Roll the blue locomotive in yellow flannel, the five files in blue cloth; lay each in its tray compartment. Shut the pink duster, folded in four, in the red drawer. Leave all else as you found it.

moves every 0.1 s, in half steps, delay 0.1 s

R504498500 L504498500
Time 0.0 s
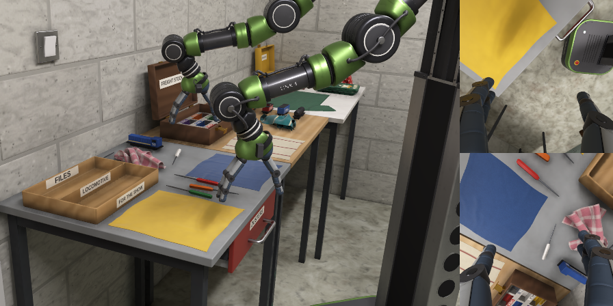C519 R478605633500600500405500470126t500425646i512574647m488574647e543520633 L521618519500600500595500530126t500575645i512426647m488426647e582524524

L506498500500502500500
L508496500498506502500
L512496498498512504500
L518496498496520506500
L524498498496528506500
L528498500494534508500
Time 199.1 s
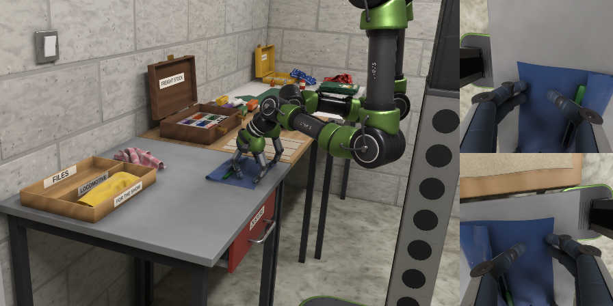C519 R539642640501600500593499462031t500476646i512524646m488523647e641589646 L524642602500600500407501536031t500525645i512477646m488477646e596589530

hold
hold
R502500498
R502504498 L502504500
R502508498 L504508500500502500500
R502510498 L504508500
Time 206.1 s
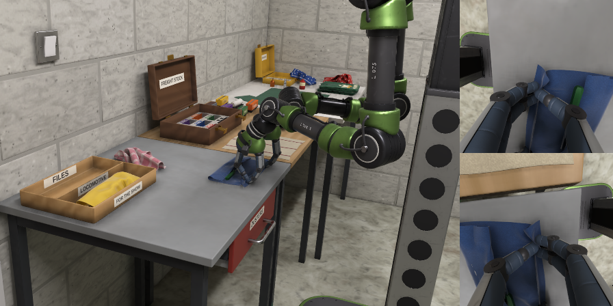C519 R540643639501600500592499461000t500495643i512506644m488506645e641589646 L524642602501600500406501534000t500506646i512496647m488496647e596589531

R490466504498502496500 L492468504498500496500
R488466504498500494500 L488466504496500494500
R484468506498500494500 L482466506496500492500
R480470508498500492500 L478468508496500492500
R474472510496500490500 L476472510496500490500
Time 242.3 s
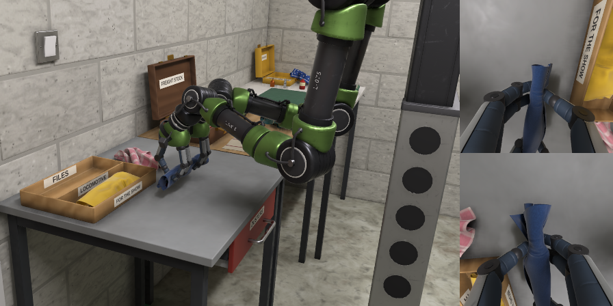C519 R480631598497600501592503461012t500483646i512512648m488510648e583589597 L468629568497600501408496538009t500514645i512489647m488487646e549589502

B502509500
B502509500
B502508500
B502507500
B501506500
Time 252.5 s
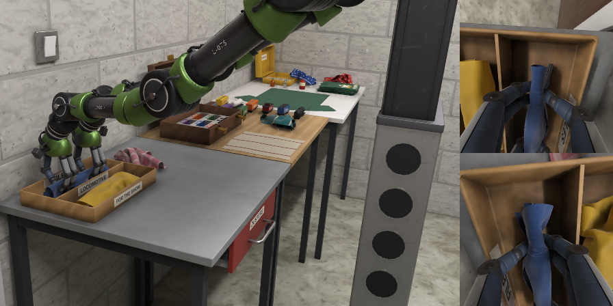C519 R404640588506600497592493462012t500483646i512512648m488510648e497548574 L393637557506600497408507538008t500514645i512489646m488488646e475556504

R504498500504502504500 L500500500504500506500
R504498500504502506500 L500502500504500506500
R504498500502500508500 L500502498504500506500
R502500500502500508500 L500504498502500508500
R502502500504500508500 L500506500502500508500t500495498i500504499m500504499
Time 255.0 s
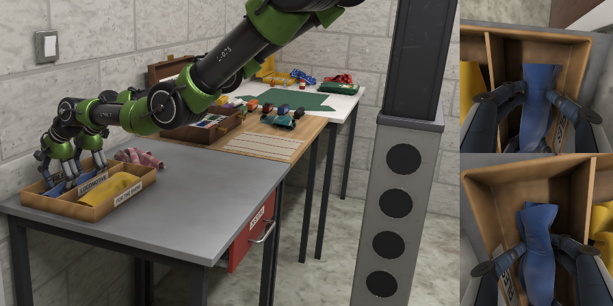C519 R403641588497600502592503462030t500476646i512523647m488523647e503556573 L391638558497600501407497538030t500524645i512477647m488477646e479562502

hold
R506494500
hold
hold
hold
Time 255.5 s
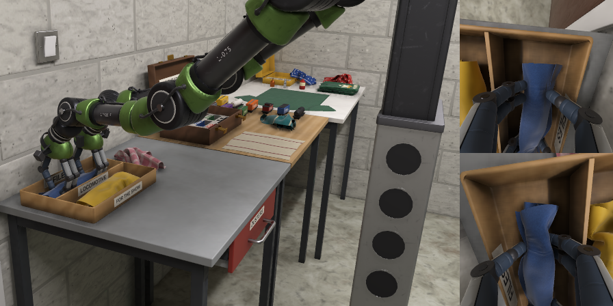C519 R404641589497600502592503462030t500476646i512523647m488523647e503556573 L391638558497600501407497538030t500524645i512477647m488477646e479562502

hold
R504494500498500500500t500498500i500502500m500502500 L502496500t500502500i500498500m500498500
R504492500t500496500i500504500m500504500 L502494500498502498500t500504500i500496500m500496500
R504490500498500498500 L502492500498502496500
R504490498t500497500i500503500m500503500 L502492500t500503500i500496500m500497500
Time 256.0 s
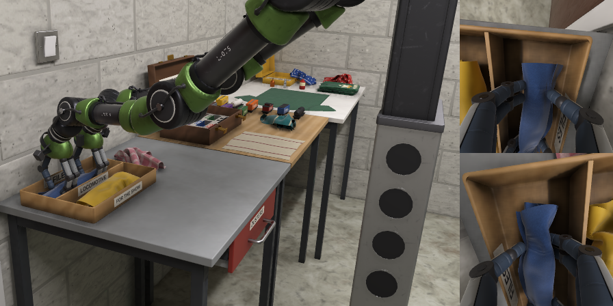C519 R404640589497600501592503462035t500473646i512525647m488525647e503557573 L391638558498600501408497538035t500526646i512475647m488475646e478561502

R504488498t500496500i500504500m500504500 L502490500t500504500i500496500m500496500
R504486498 L502488498t500504500i500496500
R504482498t500495500i500506500m500505500 L504482498t500505500i500495500m500494500
R504476500t500497500i500503500m500503500 L504480498m500496500
R506470500t500495500i500505500m500505500 L504474498t500505500i500495500m500495500
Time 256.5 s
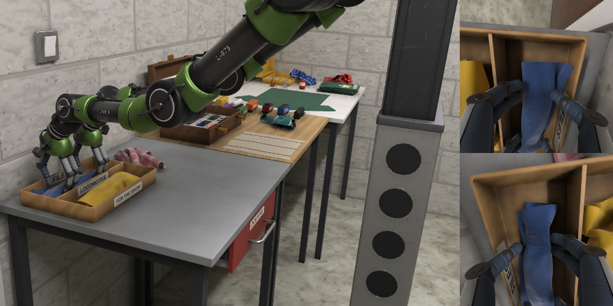C519 R404638588498600500592502462046t500468646i512531647m488531647e504557573 L391635558499600501408499539046t500532646i512469647m488469647e478561502

R506464500 L504470498500500502500
R504458498502500504500 L504462498502500504500
R506450498504500506500 L506456498502500508500
R508446498504500510500 L506450496504500510500
R508444498504500512500 L508450496504500510500
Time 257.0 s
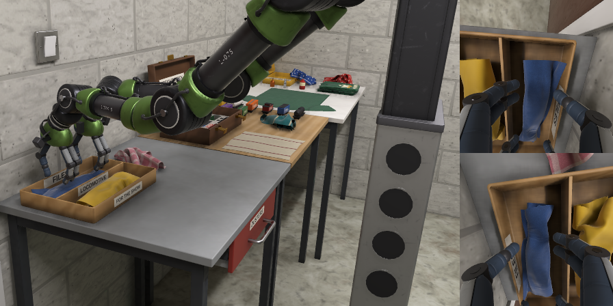C519 R404629588496600502592505462054t500464646i512535647m488535647e508562572 L391628558496600502408495539054t500536646i512465647m488465647e481564501

R510448498504500512500 L508450494504500510500
R512450498504500510500 L508452494504500510500
R514452498504500508500 L510454490504500510500
R518454498504500508500 L514456488504500510500
R522458496504500508500 L518456484504500508500
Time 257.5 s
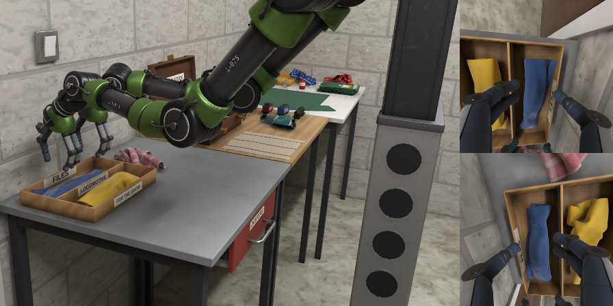C519 R406618588488599505592513462054t500464646i512535647m488535647e515568571 L393617556488599505409487538054t500536646i512465647m488465647e486569497

R522462496504500508500 L518460484504500508500
R518474496 L514472488
hold
hold
hold
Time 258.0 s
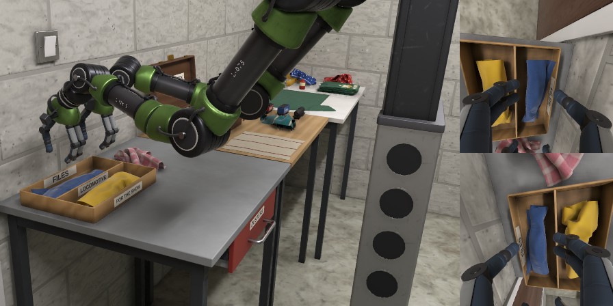C519 R409612588484598507591518463054t500464646i512535647m488535647e520572570 L395611554484598507409482538054t500536646i512465647m488465647e490573494

hold
hold
R502498500
R500498500
hold
hold
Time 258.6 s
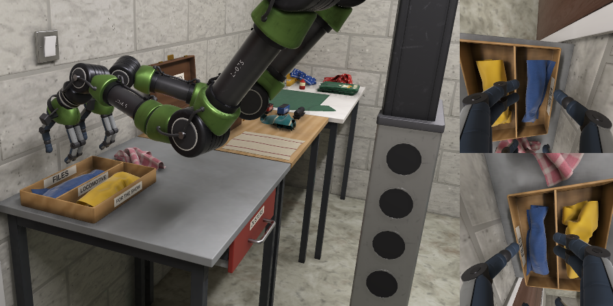C519 R409613588484598507591517463054t500464646i512535647m488535647e520572570 L395611554484598507409482538054t500536646i512465647m488465647e490573494

hold
hold
B500499500
B500492500
B500478500
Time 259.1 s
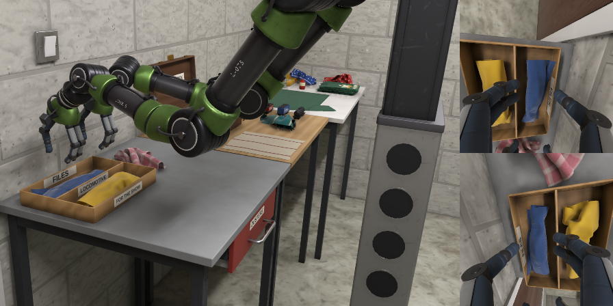C519 R409612588484598507591517463054t500464646i512535647m488535647e520572570 L395611554484598507409482538054t500536646i512465647m488465647e490573494

R504500504 B499463501
B499452501
B499445500
B499444500
B499448501
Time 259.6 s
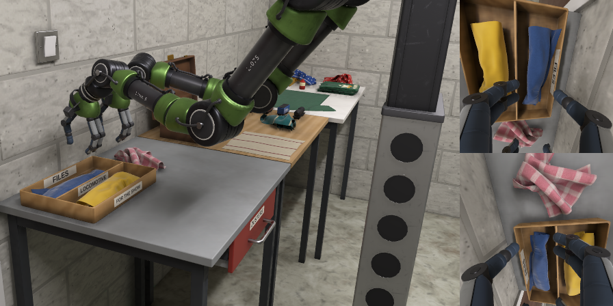C519 R418613610484598506591517463054t500464646i512535647m488535647e528572589 L405611577484598507409482538054t500536646i512465647m488465647e498573513

B500456501
B500468500
B500483500
hold
hold
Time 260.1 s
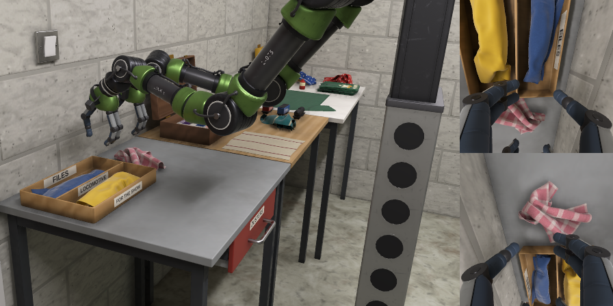C519 R425613627484598506591517463054t500464646i512535647m488535647e535572609 L411611593484598506409482538054t500536646i512465647m488465647e506573532

hold
hold
hold
hold
hold
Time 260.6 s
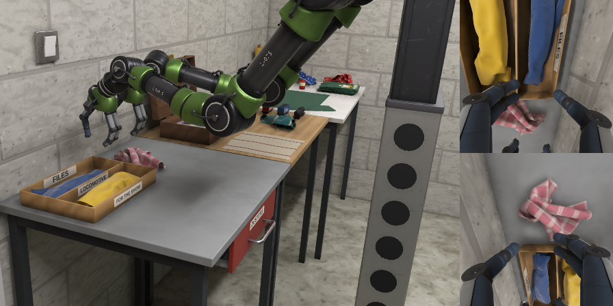C519 R424613625484598507591517463054t500464646i512535647m488535647e535572608 L411611592484598507409482538054t500536646i512465647m488465647e506573532

L502498498
hold
hold
hold
hold
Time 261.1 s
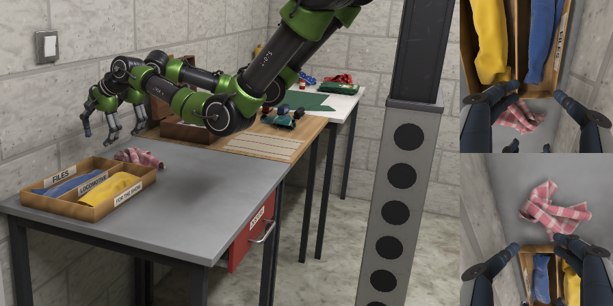C519 R424613625484598507591517463054t500464646i512535647m488535647e535572609 L411611592484598507409482538054t500536646i512465647m488465647e506573532

R528504510500506500500t500504500i500496500m500495500
R552512517502512498500t500508500i500493500m500492500
R568520521502516498500t500505499i500497499m500497499
R568522521502516498500t500503500i500497500m500497500
R564526519502516496500t500505500i500495500m500495500
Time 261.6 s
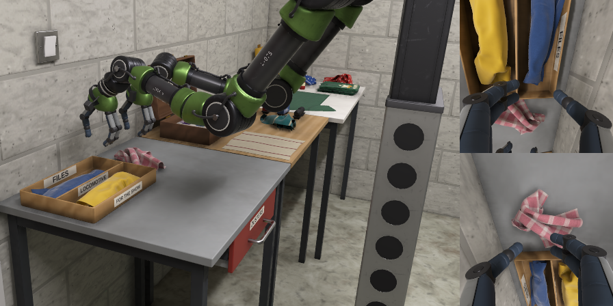C519 R432615628485599508589517457043t500470645i512530646m488529647e541576609 L411611592484598507409482538054t500536646i512465647m488465647e506573532

R558528517502516496500i500496500m500495500
R550530513502514496500t500505500i500495500m500495500
R544530509502514498500t500503499i500498500
R540534507502512496500t500507498i500494499m500494499
R536538503502512496500t500501500i500498500m500499500
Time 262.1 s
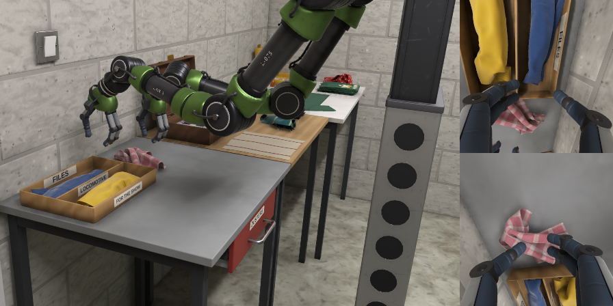C519 R444622632488599511583516447032t500476645i512525646m488524647e550581608 L411611592484598507409482538054t500536646i512465647m488465647e506573532

R530542504500512496500t500499501
R528546502500512498500t500497501
R522546502500510498500
R516544500m500501500
R510540498500504498500
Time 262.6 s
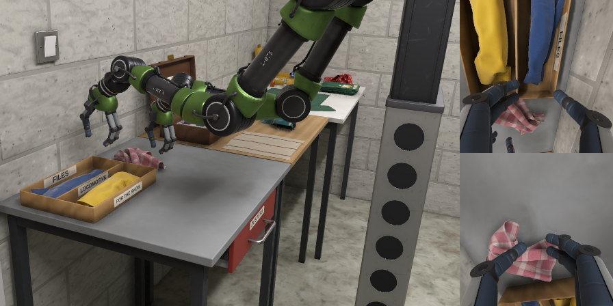C519 R450632633492599512579514440030t500476645i512523646m488523647e555583608 L411611592484598507409482538054t500536646i512465647m488465647e506573532

R506538498
R504534496
R502530494
R500518494
R502508496
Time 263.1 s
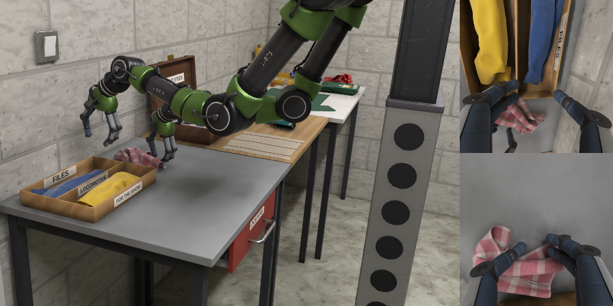C519 R451640632493599512578513439031t500476645i512523646m488523647e555583607 L411611592484598507409482538054t500536646i512465647m488465647e506573532

hold
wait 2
R502500500
R500504500
R500510500502500502500
R500510500
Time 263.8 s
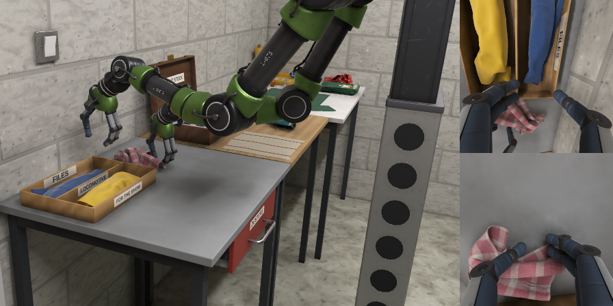C519 R451641632492599512578513439031t500476645i512523646m488524647e555583607 L411611592484598507409482538054t500536646i512465647m488465647e506573532

R502510498
R502504498
R502502498
hold
R502500500m500502501
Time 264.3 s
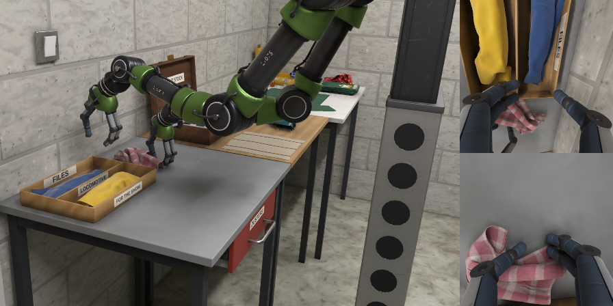C519 R450642632492599513578514440030t500476645i512523646m488522646e555583607 L411611592484598507409482538054t500536646i512465647m488465647e506573532

R504500502
R506500506
R510500512m500503501
R514500516
R516502520
R518502520m500503501
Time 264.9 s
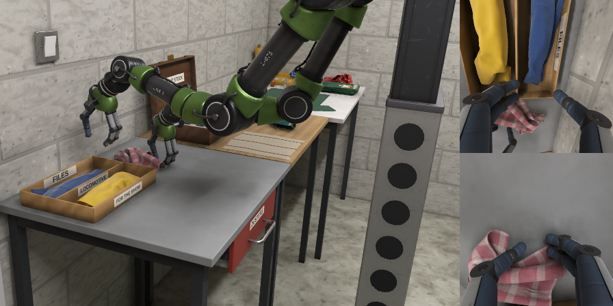C519 R452642634492599513578514440031t500476645i512523646m488523646e556583608 L411611592484598507409482538054t500536646i512465647m488465647e506573532

R518500522m500503502
R518500522
R518500522
R518502522
R518502524m500503501
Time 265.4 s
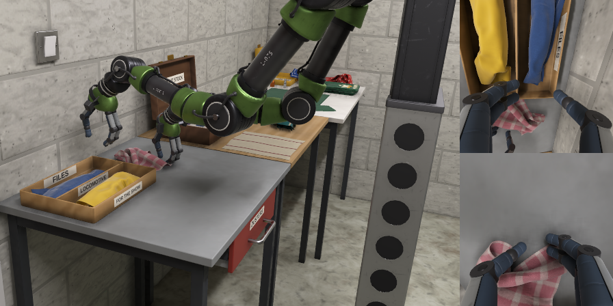C519 R455642639492599513578514440031t500476645i512523646m488523647e559584609 L411611592484598507409482538054t500536646i512465647m488465647e506573532

R520500526
R520500528
R522500528
R522500530500502500500
R522500530
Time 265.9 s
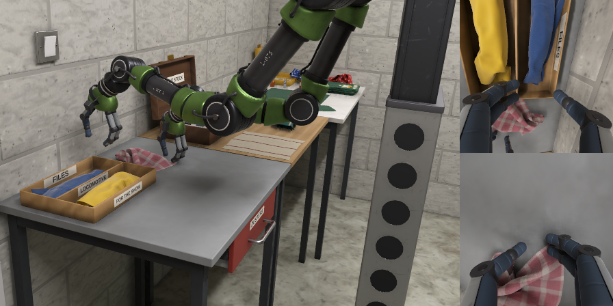C519 R459642645492599513578514439031t500476645i512523646m488524647e562585610 L411611592484598507409482538054t500536646i512465647m488465647e506573532

R522500532
R522500532
R516500522m500502500
R510500510
hold
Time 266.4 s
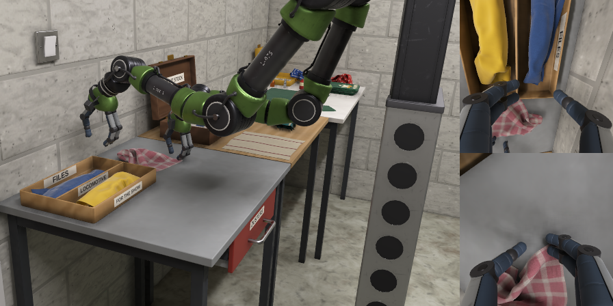C519 R463642651492599512578514439031t500476645i512523646m488524647e565586611 L411611592484598507409482538054t500536646i512465647m488465647e506573532

hold
hold
R502496500500502498500 L514502512498494498500t500492500i500509500m500508500
R502494500 L528504526498490496500t500498500i500502500m500501500
R500492500m500501500 L539508535498486494500t500494499i500505499m500505499
R500492498m500499500 L541512537498484494500t500495500i500506500m500505500
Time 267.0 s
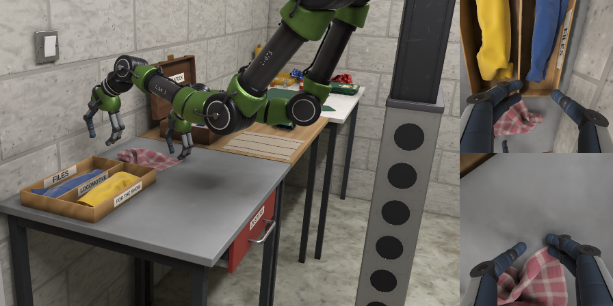C519 R463641651493599513577513438032t500476645i512523646m488525647e565586611 L414612595485599505407484534046t500532646i512469647m488469647e507573534

R502490498498500498500 L539516535498484494500i500505500m500505500
R502488498m500498500 L539518533498484494500t500496500i500505500m500504500
R500486498496500498500 L536520531498486492500t500499500i500501500m500501500
R498484494496498498500 L536520531498486492500t500495499i500505499m500504500
R496482490494496496500 L536526529498484492500t500498500i500502500m500503500
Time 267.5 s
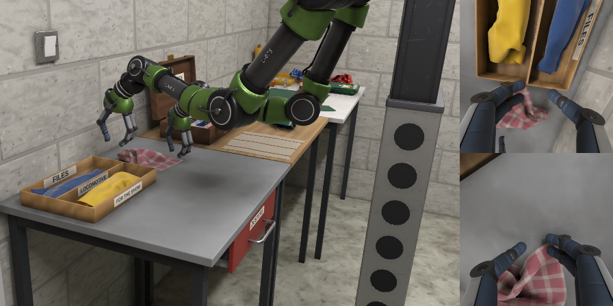C519 R463639651494599511578512438031t500476645i512523646m488524647e564586611 L422616603490599502403490523036t500527645i512475647m488474646e508572539

R496482486492496496500 L538530531498482492500t500496499i500503499
R494482484492496496500 L538536529500482492500t500501500i500499500m500499500
R494486484494496496500 L536538529500484492500t500500501i500499500m500500501
R494492484494496496500 L532542524500486494500t500501501
R496496486494498496500 L526540520500488494500m500501500
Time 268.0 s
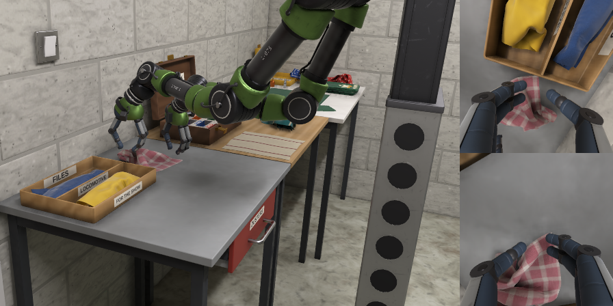C519 R461636648497600506580506440031t500476645i512523646m488523647e561585612 L430624610496600500401496511031t500525645i512477646m488476647e509569544

R496498486494498496500 L520538514500490494500
R494498486496498496500 L514532508500492496500
R494500486496498496500 L512530506500494496500
R494500488 L510530502500496496500
R496502488496500498500 L506528502
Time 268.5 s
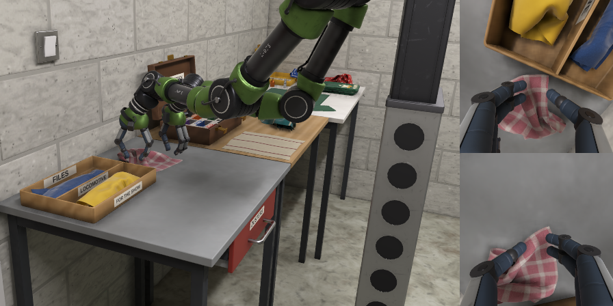C519 R460636645500600502581501441031t500476645i512523646m488523647e559584612 L433632612500600500400500504031t500525646i512476646m488477647e509567547

R496502488496500498500 L504524500500498498500
L504514500
R500500494
hold
hold
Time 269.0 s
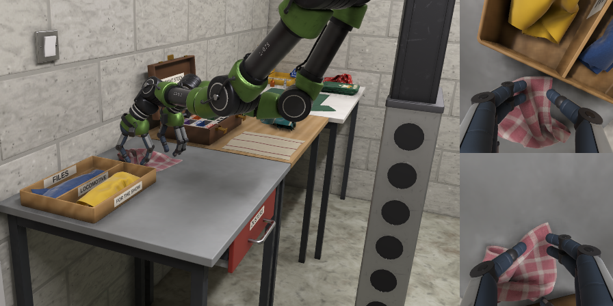C519 R459637643501600500581499441031t500476645i512523646m488523647e557583612 L434636613501600500400501503031t500525646i512476646m488477647e508566549

hold
R500504498500496500500 L500506502500496500500
R500510498500494500500 L500514504500494500500
R500514498500492500500 L500518506502494500500
R500516498 L500516504502496500500
R502514498500494500500 L500514500500496500500
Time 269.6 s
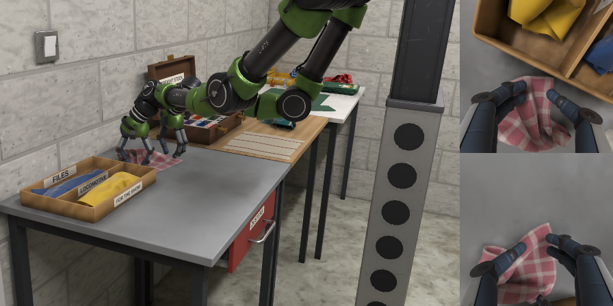C519 R459639643501600500583499444031t500476645i512523646m488523647e557583612 L434639614501600500400501500031t500525646i512476646m488477647e507564550

R502512498 L502512498
R500510498500496502500 L502512498500498500500
R502510498 L502508498
R502506498500498500500 L502506498
hold
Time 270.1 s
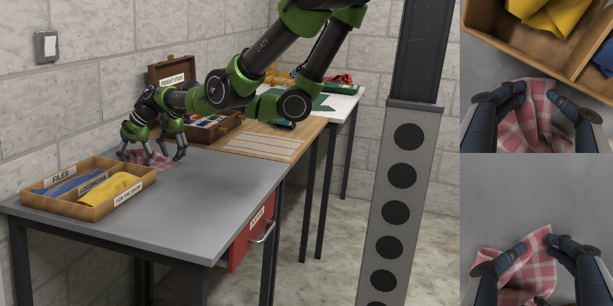C519 R459642643501600500584499446031t500476645i512523646m488523647e558584612 L434642614502600500400502498031t500525646i512476646m488477647e506562552

hold
hold
R500500498
R500504498 L502502496
R500508498500502502500 L502506496
R502510498 L502508496
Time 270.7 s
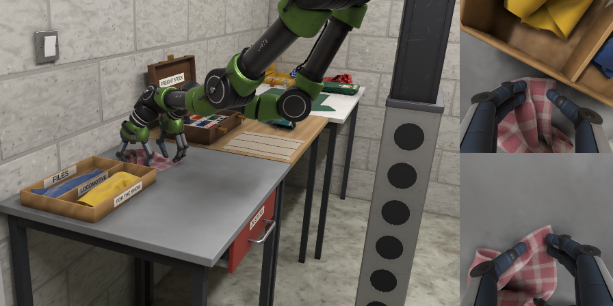C519 R459642643501600500585499447031t500476645i512523646m488523647e558583613 L434642614501600500400501498031t500525646i512476646m488477647e506562552

R502510498 L502508496
R502508498
R502506498 L502506498
Ri500501501m500501500
hold
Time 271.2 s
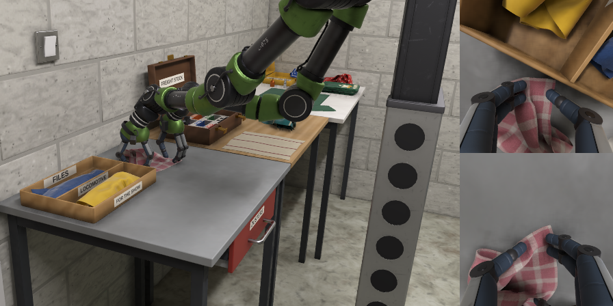C519 R459643643500600500584500446030t500476645i512523646m488523647e558583613 L433643614501600500400501498030t500524645i512476646m488477647e505561552

L504506496
R502504498 Lt500502500
Lt500502501i500500501
Rt500499500
Lt500502501
Rt500499501i500502501 Lt500503501
Rt500499501
Rt500502500i500499500m500498500 Lt500501500i500501500
Rt500505499i500495499m500496499 L504506496500500500500t500495499i500505499m500504499
Rt500511497i500491498m500491498 Lt500489497i500509498m500509498
Rt500515495i500488497m500488497 Lt500485495i500512497m500511497
R504504498t500512495i500489497m500490497 Lt500487496i500510497m500510497
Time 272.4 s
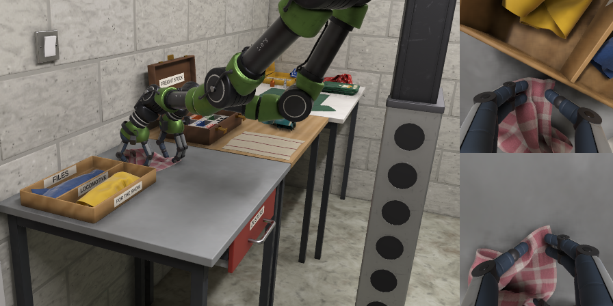C519 R459643643500600500584500446022t500480644i512519646m488520646e557583613 L434643614501600500400501498023t500520644i512481646m488480646e506562552

Rt500509497i500491498m500492498 Lt500491497i500508498m500508498
Rm500495499 Lt500494499i500506499m500506499
R502502498t500502501m500497500 L502502498t500497500i500504500
Rt500499502i500499501m500499501 Lt500501502i500501501m500501501
R502504498t500498502i500501501m500501501 L502504498t500503502i500499501m500499501
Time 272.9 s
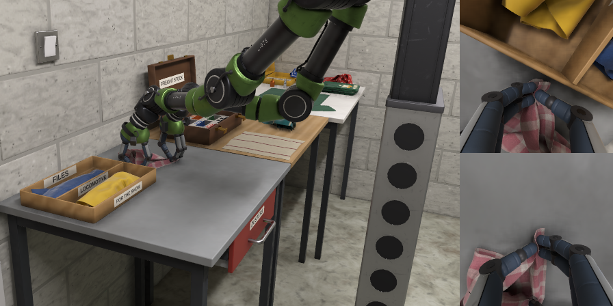C519 R459643643500600499584500446000t500492641i512509643m488509643e558584612 L434644614501600500400501498000t500506641i512492643m488491643e506562552

Rt500497502i500502502m500502502 Lt500504503i500498502m500498502
R500506500t500497502 Lt500504502m500497502
Rt500497502i500503502m500503502 Lt500504502i500497502
Rt500497502i500503502m500503502 Lt500504502i500497502m500497502
R502506498t500500502i500501502m500500502 Lt500502503i500499502m500500502
Rt500501502i500499502m500499502 Lt500501503i500500502m500501502
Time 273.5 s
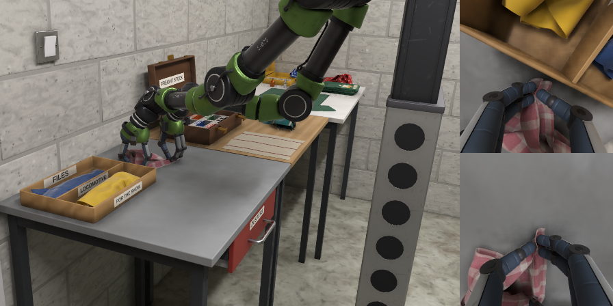C519 R459643643500600500584500446003t500489644i512509645m488510645e557583613 L434643614501600500400501498001t500509643i512491644m488490645e505561552

Rt500502502 Lt500500502i500501502m500502502
Rt500503501i500497501m500497501 Lt500498501i500502501m500503501
R502508498t500505500i500496501m500496501 L504508496t500497501i500503501m500504501
R504508498t500506499m500495500 L502508496i500504500m500505500
R504506498t500506500i500495500m500495500 L502508496i500505500m500505500
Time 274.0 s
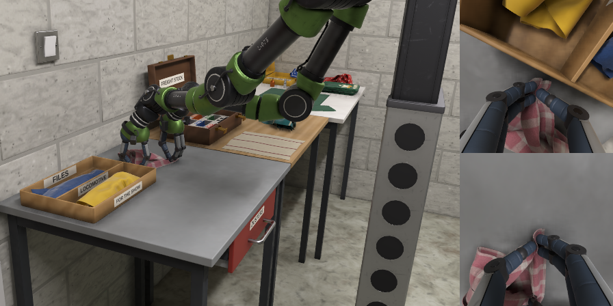C519 R459643643500600500584500446000t500491646i512508647m488508647e557583613 L434643614500600501400500498000t500508645i512492646m488493647e505561552

Rt500502499i500499499m500494499 L504508496t500501500i500506500m500507499
Rm500493499 L504506496m500502499
Rt500508497i500494498m500495498 Lt500496498i500503498m500504498
R502506500t500514494i500489496m500492496 Lt500489495i500506496m500508496
Rt500519491i500485494m500488494 Lt500484493i500510495m500512495
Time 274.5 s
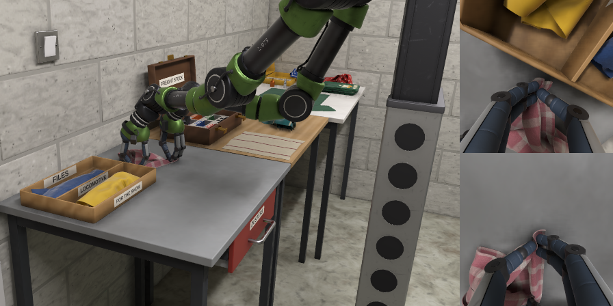C519 R459642643500600500584500446000t500491647i512508647m488505648e558584613 L434642614501600500400501498000t500509646i512496647m488495647e506562552

Rt500519490m500487493 L502504496t500483492i500511494m500513493
R504504498 Li500511495m500513494
Rt500518491 Lt500485493
hold
L504506496
R502506498
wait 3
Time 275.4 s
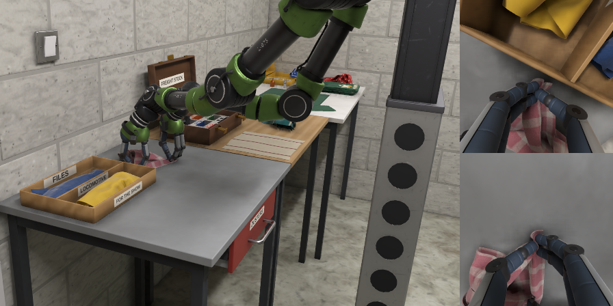C519 R459642643500600500584500446000t500492646i512507647m488506647e558584613 L434643614500600501400500498000t500506645i512496646m488495647e506562552

hold
hold
R502504498
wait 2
R502502500 L504502498
R504500500 L504498498498498500500
R504494500 L506494498
R504490498 L506488498500498498500
R506484498 L506484496500496498500
R506480498502498500500 L506480496500496498500
R506476498 L508476496500492498500
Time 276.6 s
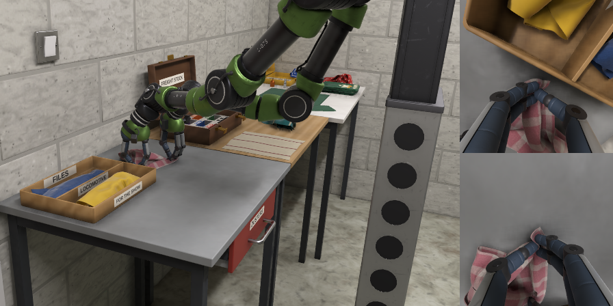C519 R459641643500600499584500446000t500494646i512506647m488506647e558584612 L434641614501600500400501497000t500506645i512496646m488496647e506563552

R508474498500498502500 L510472494500490496500
R510470498 L512468492502486494500
R510466500498498504500 L514466490502482492500
R510464498496498504500 L516464490502478492500
R512464496496498504500 L516462488500478492500
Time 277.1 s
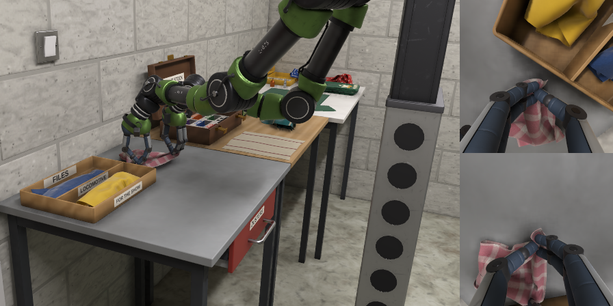C519 R461635643499600500585501447000t500494646i512506647m488506647e560584612 L436636613505600501401505488000t500505645i512496646m488496647e508564550

R512464496498498504500 L518464488500478492500
R512466496498498504500 L520468488502478492500
R510470496498498506500 L520470488502478492500
R510470496 L520470486502478492500
R510472494500498506500 L522470484502476492500
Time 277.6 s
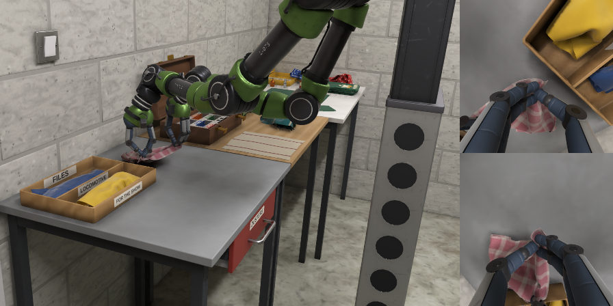C519 R463628643495600497586503448000t500494646i512506647m488506647e563585612 L440628611510599503405511472000t500505645i512496646m488496647e508566549

R510472494500498506500 L522474484502478492500
L516482488502484494500
R504490498
R502496498
L502498498
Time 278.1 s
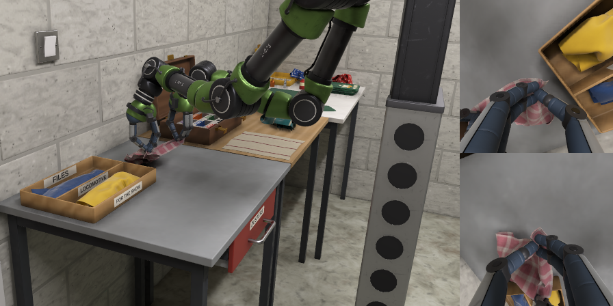C519 R464624642492600497586505449000t500494646i512506647m488506647e566586611 L444623609514599506410516459000t500505645i512496646m488496647e509567548

hold
hold
hold
R502496498 L502496498
R502488498e496488502 L502488498e498486502
R500474498e496474502 L500476498e498474502
